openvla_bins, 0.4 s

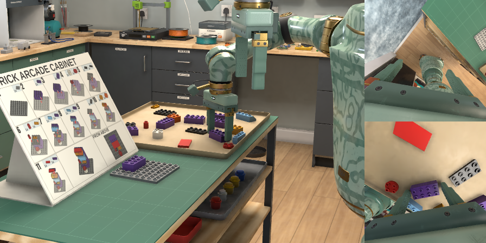R 108 33 1771, -1 97 25, -52 -22 83, 77. L 120 -81 1086, -1 97 25, -15 -25 96, 110. Base. Camera 499, 1 -97 -25

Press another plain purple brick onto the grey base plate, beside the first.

128 128 128 128 128 128 121 128 128 128 128 128 128 255 128 128 128
